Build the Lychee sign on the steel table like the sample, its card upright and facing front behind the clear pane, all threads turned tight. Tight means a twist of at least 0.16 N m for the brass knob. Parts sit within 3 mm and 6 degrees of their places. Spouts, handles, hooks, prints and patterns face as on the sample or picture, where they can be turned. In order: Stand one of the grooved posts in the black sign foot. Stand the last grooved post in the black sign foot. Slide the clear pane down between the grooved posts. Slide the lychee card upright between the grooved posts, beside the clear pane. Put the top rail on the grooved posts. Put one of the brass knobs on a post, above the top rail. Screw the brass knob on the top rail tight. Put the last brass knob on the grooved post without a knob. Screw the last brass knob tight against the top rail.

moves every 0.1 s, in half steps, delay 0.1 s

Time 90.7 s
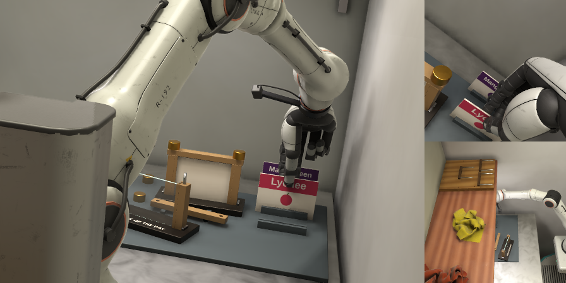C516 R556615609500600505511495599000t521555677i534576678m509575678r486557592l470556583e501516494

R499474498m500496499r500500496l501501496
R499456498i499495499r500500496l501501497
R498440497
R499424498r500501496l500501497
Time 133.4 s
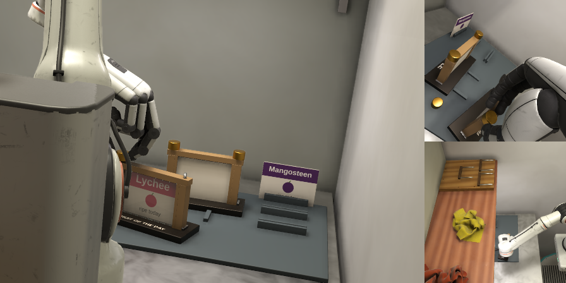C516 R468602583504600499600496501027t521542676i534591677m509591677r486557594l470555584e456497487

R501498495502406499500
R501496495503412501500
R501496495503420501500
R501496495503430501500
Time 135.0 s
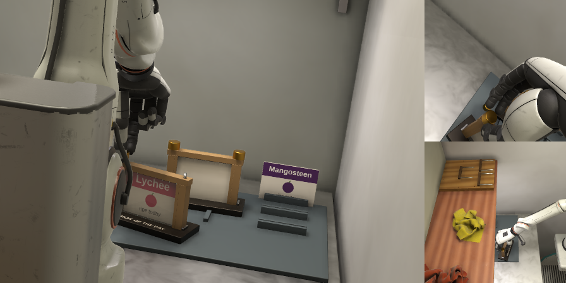C516 R468602583500600504501496600027t521542676i534591677m509591677r486557594l470555584e467487458

R501498497500474500500
R502496499500474500500
R502498499500476500500
R502498499501474502500
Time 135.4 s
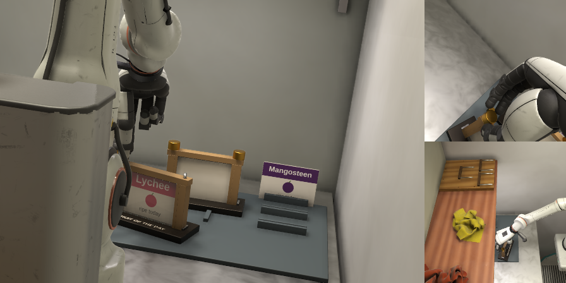C516 R468602582500600504482496598027t521542676i534591677m509591677r486557594l470555584e468487460

R502500499501474502500
R502498499500474500500
R502498499500464500500
R501500497498448501500
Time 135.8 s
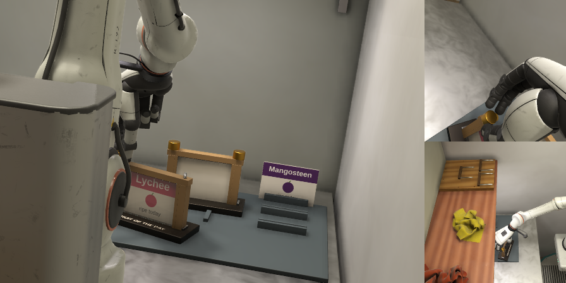C516 R468602583499600504463496593027t521542676i534591677m509591677r486557594l470555584e470488463

R502500499498438501500
R503500501498430501500
R503500501498418501500
R504502500498408501500
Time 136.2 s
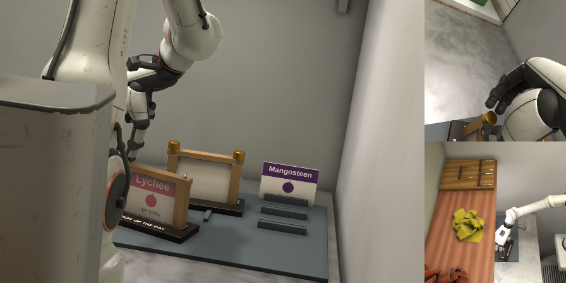C516 R468602583497600503426496567027t521542676i534591677m509591677r486557594l470555584e474491474

R502504499497406502500
R502504499497414502500t500504500i500498500m500497500
R502502499496446500500i500497500
R502500499496476500500t500504500m500496500
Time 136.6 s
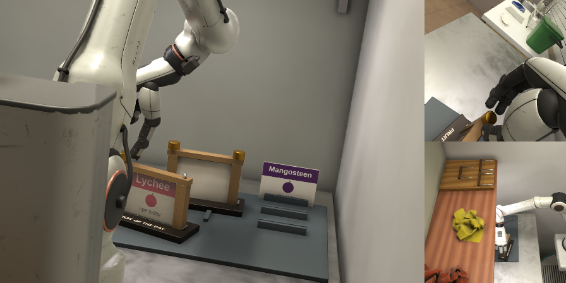C516 R468602583495600502400495504027t521543676i534591677m509590677r486557594l470555584e480501493

Rt500499500i500497501m500496501
R501500497497512499500i500497501m500496501
R500500496499550498500i500496500m500496500
R500500496502582499500i500494500m500501500
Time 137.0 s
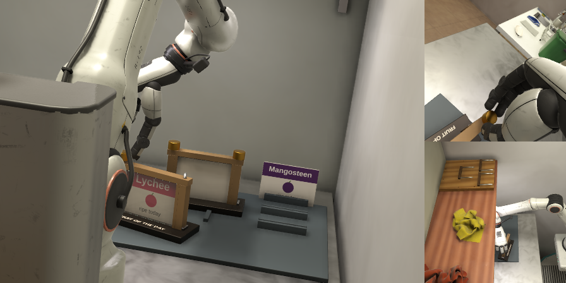C516 R468603583495600499400495498021t521544677i534587678m509586678r486557594l470555584e480503496

R500498493502594499500t500501500i500498500m500499500
R501498495502594499500t501507499i499497499m500496499r500500498l500500499
R501498495503588501500t502513497i498495498m500493497r500500496l501500496
R501498495504580500500t502516496i498493497m500492496r500500496l501501496
